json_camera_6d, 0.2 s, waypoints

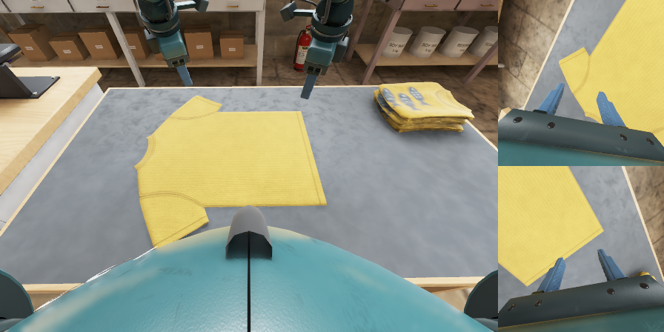R 147 -202 494, -1 42 91, 34 -85 40, 62. L -168 -246 519, 0 28 96, 34 90 -26, 62. Base. Head 0 52. Camera 1281, 0 -62 -79
{"right": {"position": [0.147, -0.202, 0.494], "rotation": [-0.942, -0.307, 0.137, 0.337, -0.853, 0.399], "gripper": 0.062}, "left": {"position": [-0.168, -0.246, 0.519], "rotation": [0.940, -0.329, 0.095, 0.342, 0.902, -0.263], "gripper": 0.062}, "base": [0.000, 0.000, 0.000], "head": [0.000, 0.906]}

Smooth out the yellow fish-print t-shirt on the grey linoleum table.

{"right": {"position": [0.148, -0.203, 0.516], "rotation": [-0.875, -0.444, 0.193, 0.484, -0.802, 0.351], "gripper": 0.059}, "left": {"position": [-0.171, -0.248, 0.545], "rotation": [0.873, -0.471, 0.123, 0.487, 0.847, -0.213], "gripper": 0.059}, "base": [0.000, 0.000, 0.000], "head": [0.000, 0.905]}
